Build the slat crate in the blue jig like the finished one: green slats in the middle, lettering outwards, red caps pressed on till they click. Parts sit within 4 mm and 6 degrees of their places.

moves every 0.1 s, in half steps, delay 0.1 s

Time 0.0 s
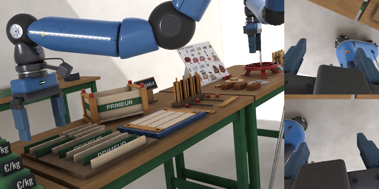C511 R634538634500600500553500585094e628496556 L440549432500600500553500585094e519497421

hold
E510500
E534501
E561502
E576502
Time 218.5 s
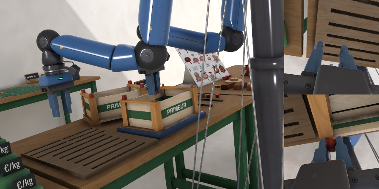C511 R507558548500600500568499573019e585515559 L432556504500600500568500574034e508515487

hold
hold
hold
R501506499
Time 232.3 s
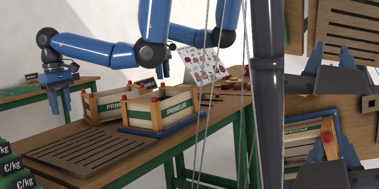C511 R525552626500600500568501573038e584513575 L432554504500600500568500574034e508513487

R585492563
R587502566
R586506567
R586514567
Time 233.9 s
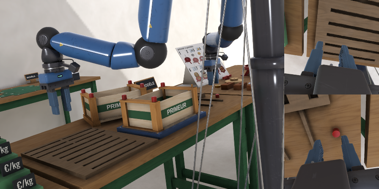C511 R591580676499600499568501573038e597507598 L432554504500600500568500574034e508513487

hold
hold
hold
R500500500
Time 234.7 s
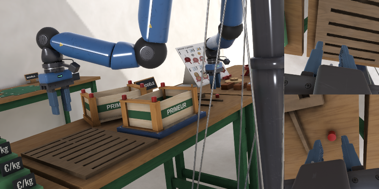C511 R593588675500600500568500573038e597507599 L432554504500600500568500574034e508513487

R504548496
R501540499
R500528500
R500512500
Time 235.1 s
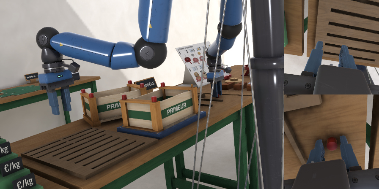C511 R593597675500600500568500573033e597505602 L432554504500600500568500574034e508513487

hold
hold
R500498500500500500467
hold
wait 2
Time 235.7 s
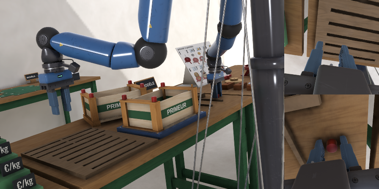C511 R593597675500600500568500573033e597505602 L432554504500600500568500574034e508513487

hold
hold
hold
hold
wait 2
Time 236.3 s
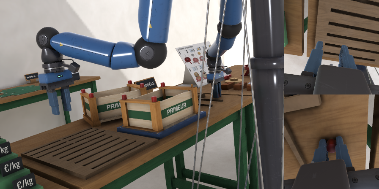C511 R593597675500600500568500573019e597505602 L432554504500600500568500574034e508513487

R497480494
R492460486
R481446463
R470436443
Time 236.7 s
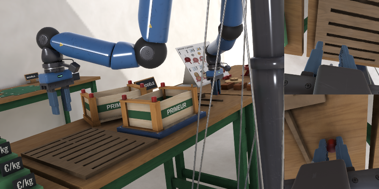C511 R591589671500600500568499573019e597509594 L432554504500600500568500574034e508513487

R464432430
R459428425
R459426425
R461428424
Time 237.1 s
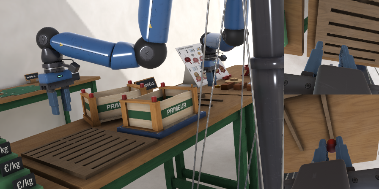C511 R583573655501600501568499573019e596514576 L432554504500600500568500574034e508513487

R458432421
R455436418
R454446414
R451458408
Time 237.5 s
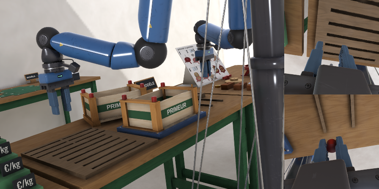C511 R574560640501600501568499573019e598515566 L432554504500600500568500574034e508513487

R449474403
R449486403
R447498401
R447508401
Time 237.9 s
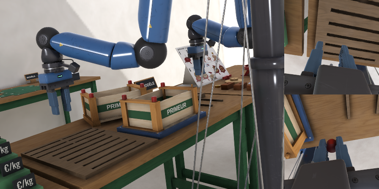C511 R561555616501600501568499573019e606514552 L432554504500600500568500574034e508513487

R450512404
R454512411
R462510431
R474506453
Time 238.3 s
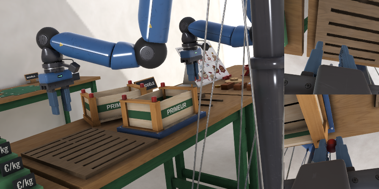C511 R552558597501600501568499574019e614513550 L432554504500600500568500574034e508513487

R486502477
hold
hold
hold
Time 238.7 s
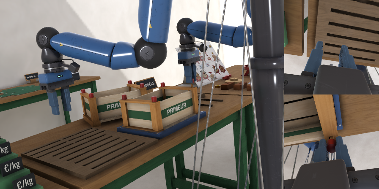C511 R550558594500600500568500573019e615513550 L432554504500600500568500574034e508513487

R501506499
R501514499
R500516500
R500514500
